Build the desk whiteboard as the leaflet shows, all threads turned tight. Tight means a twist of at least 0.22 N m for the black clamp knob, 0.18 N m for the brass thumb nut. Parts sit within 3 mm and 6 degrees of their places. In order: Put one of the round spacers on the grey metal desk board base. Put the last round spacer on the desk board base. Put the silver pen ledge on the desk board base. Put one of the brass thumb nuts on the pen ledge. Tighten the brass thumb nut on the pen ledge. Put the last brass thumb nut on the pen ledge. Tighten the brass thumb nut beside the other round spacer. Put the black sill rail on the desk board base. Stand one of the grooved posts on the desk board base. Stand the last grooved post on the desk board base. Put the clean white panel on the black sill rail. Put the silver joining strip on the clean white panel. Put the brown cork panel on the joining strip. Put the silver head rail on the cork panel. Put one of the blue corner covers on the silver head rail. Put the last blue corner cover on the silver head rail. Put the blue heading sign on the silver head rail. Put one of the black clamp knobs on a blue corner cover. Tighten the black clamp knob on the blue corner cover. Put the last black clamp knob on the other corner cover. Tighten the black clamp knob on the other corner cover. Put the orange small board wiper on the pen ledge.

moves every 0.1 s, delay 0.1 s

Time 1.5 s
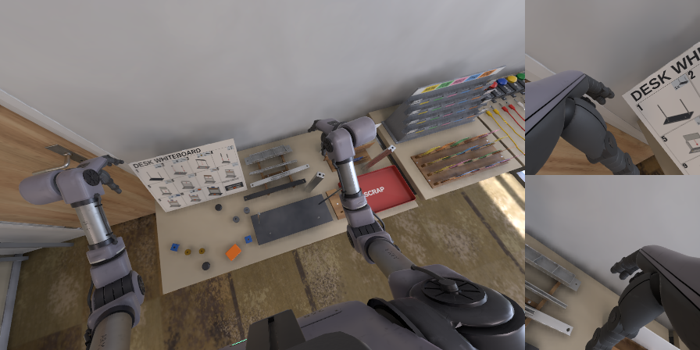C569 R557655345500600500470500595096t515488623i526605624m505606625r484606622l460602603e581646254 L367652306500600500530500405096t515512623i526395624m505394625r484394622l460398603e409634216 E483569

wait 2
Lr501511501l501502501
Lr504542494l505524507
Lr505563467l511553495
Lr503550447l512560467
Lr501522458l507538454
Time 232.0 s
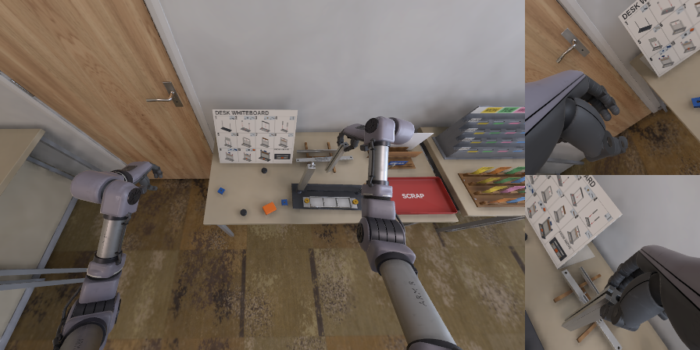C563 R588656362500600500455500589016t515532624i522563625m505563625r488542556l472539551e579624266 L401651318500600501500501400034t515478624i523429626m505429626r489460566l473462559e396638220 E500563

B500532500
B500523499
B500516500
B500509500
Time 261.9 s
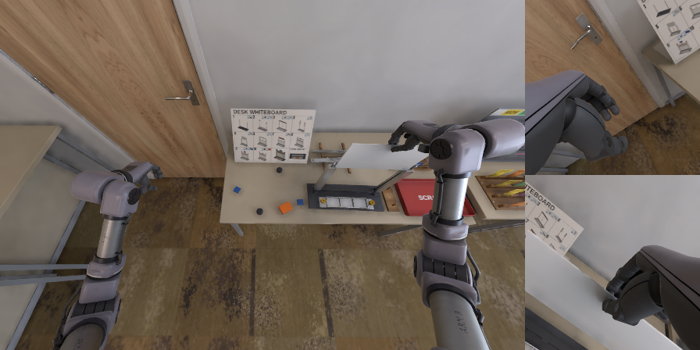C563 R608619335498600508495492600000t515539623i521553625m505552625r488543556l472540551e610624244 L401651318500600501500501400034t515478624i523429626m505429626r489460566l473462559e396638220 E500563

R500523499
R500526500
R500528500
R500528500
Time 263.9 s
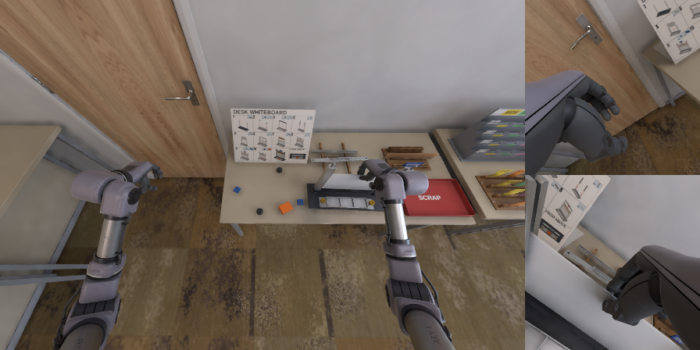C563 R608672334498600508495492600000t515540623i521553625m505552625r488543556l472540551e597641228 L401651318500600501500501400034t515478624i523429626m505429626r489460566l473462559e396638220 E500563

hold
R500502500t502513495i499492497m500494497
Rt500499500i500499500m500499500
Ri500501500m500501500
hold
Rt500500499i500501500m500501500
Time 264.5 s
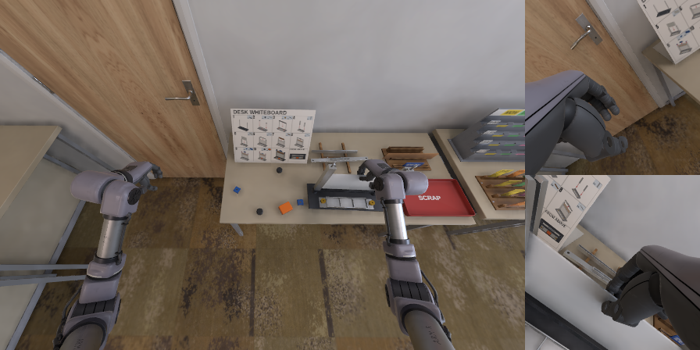C563 R608672334498600508495492600002t515537624i521555625m505553625r488543556l472540551e597641228 L401651318500600501500501400034t515478624i523429626m505429626r489460566l473462559e396638220 E500563

Ri500501500m500501500
Rt500496500i501505500m500506500
Rt500493501i501507500m500508500r500498504l500499504
Rt500494501r500497506
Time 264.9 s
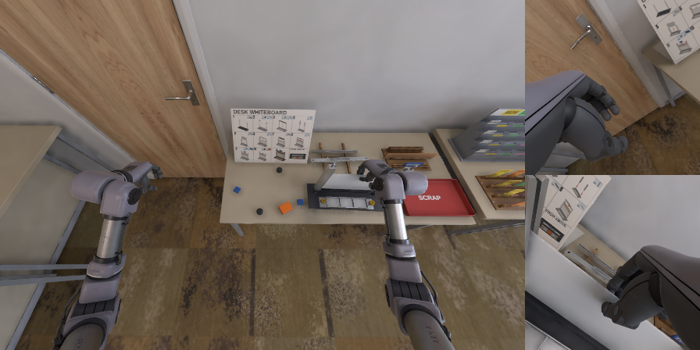C563 R608672334498600508495492600010t515534624i521559625m505558625r488542557l472540552e597641228 L401651318500600501500501400034t515478624i523429626m505429626r489460566l473462559e396638220 E500563

Rt500498501r500497507l500499504
R501496500r500499506l500499504
R501489499l500499504
R502483495500503500500t500497500i500503500m500504500l500499503
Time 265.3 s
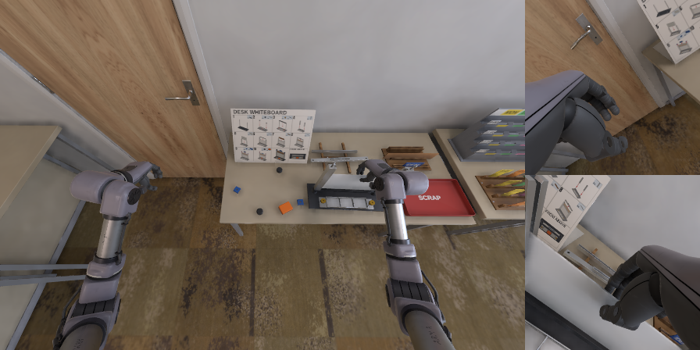C563 R608671334498600508495492600016t515531625i522562625m505562625r489540564l473538557e598641228 L400651318500600501500501400034t515478624i523429626m505429626r489460566l473462559e396638220 E500563

R505480487500507500500t500496500i500504500m500505500
R509482477500511500500m500504500r500500501
R512487469499514500500i500502500
R513491465499516500500
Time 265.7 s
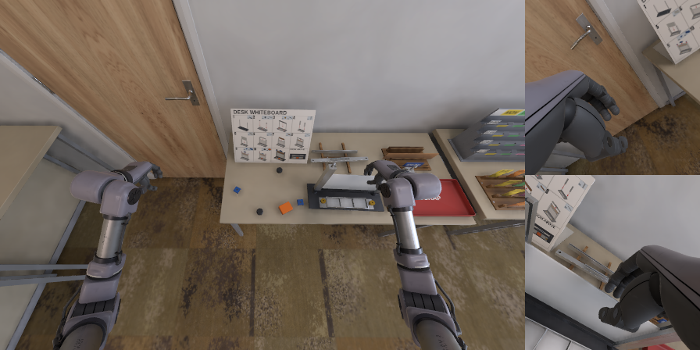C563 R611663327500600508508492599023t515528625i522566625m505566625r489540566l473538559e603640223 L401651318500600501500501400034t515478624i523429626m505429626r489460566l473462559e396638220 E500563

R514492464500517500500
R514492465500517500500
R514491464499518500500
R512493470499515501500
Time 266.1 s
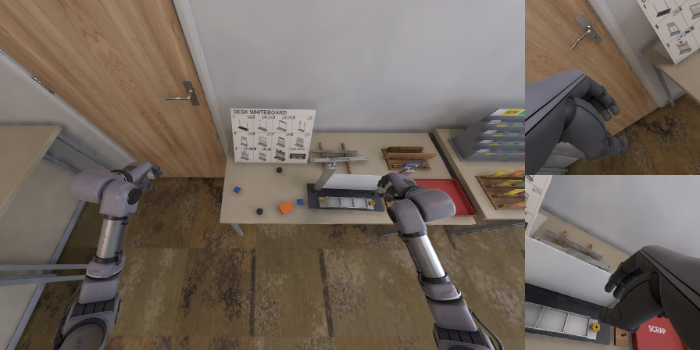C563 R617659311502600508533492594024t515528625i522566625m505566625r489540566l473538559e615633206 L401651318500600501500501400034t515478624i523429626m505429626r489460566l473462559e396638220 E500563

R509495478500511501500
R505497488500506500500
R501499495
hold
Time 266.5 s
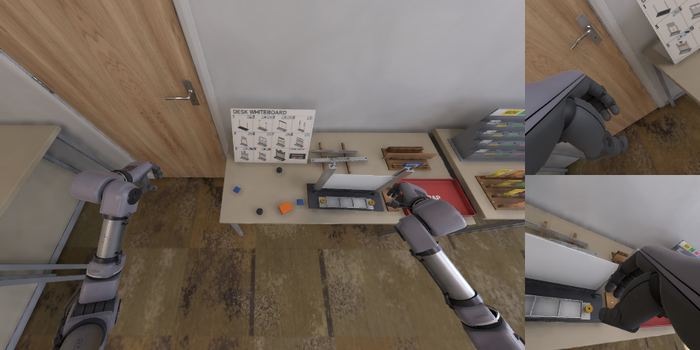C563 R621657303503600507546492589024t515528625i522566625m505566625r489540566l473538559e626621197 L401651318500600501500501400034t515478624i523429626m505429626r489460566l473462559e396638220 E500563

R500500500
hold
B500499501
B498495506
B496490513
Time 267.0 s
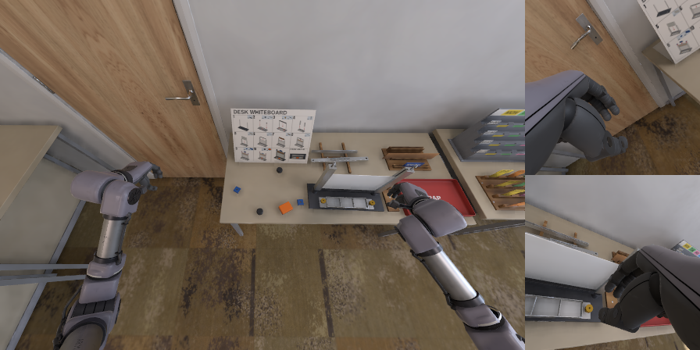C563 R621657303503600507546493589024t515528625i522566625m505566625r489540566l473538559e626620197 L400651318500600501500501400034t515478624i523429626m505429626r489460566l473462559e396638220 E500563

B494485520
B493481526
B491476532
B489471539
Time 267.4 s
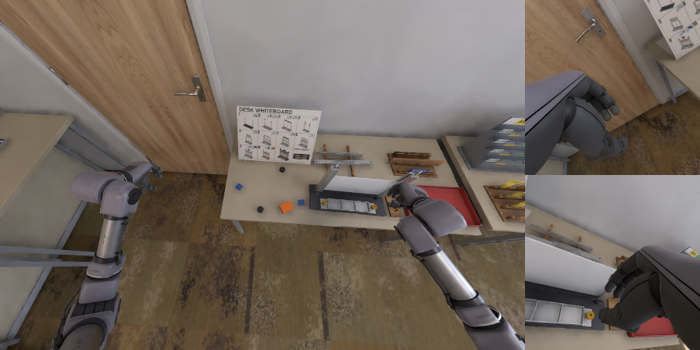C563 R621657303503600507546493589024t515528625i522566625m505566625r489540566l473538559e625620196 L400651318500600501500501400034t515478624i523429626m505429626r489460566l473462559e395638222 E500563

B488467544
B486463549
B485458556
B484454561
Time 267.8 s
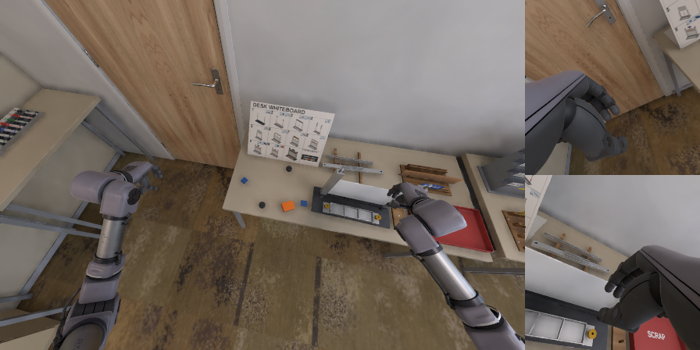C563 R620657303503600507546493589024t515528625i522566625m505566625r489540566l473538559e624620195 L400651318500600501500501400034t515478624i523429626m505429626r489460566l473462559e395638223 E500563

B483452564
B482448569
B482445573
B481442576
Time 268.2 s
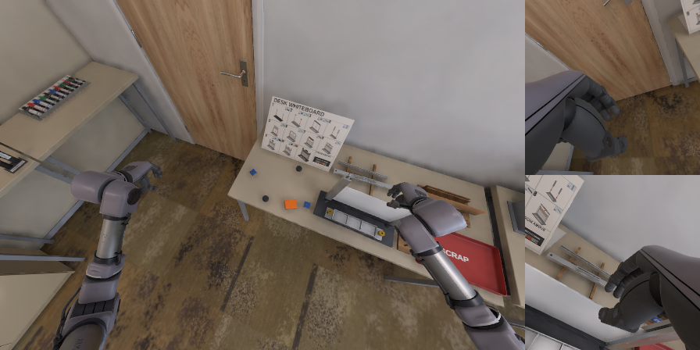C563 R621657303503600507546493589024t515528625i522566625m505566625r489540566l473538559e623620195 L400651318500600501500501400034t515478624i523429626m505429626r489460566l473462559e394638224 E500563

R501499501 B480441578
B480439581
B480439581
B480438583
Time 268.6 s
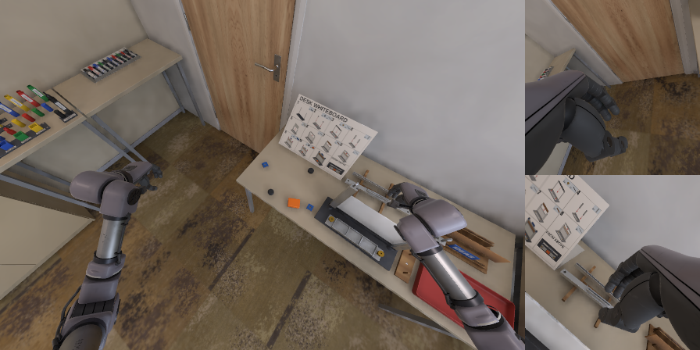C563 R621657303503600506546493589024t515528625i522566625m505566625r489540566l473538559e623620195 L401651317500600501500501400034t515478624i523429626m505429626r489460566l473462559e394638224 E500563

B479437584
B479437582
B480438581
B480438583
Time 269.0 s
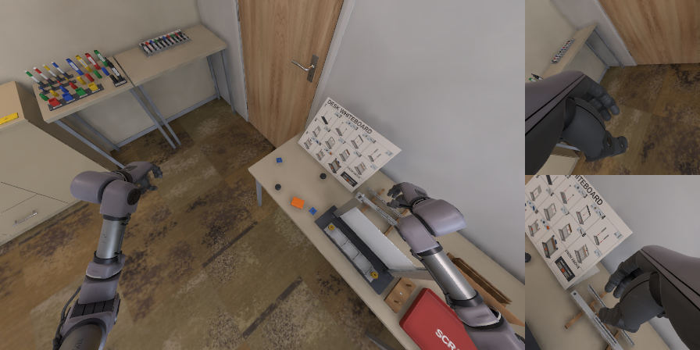C563 R621657303503600507546493589024t515528625i522566625m505566625r489540566l473538559e623620195 L400651318500600501500501400034t515478624i523429626m505429626r489460566l473462559e394638224 E500563

B480440580
B480442576
B481444574
B482447571
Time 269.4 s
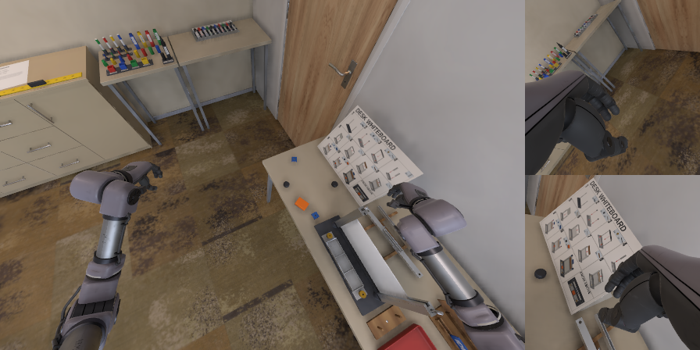C563 R621657303503600507546493589024t515528625i522566625m505567625r489540566l473538559e623620195 L400651318500600501500501400034t515478624i523429626m505429626r489460566l473462559e394638224 E500563

B483449568
B483451565
B484456559
B485459555
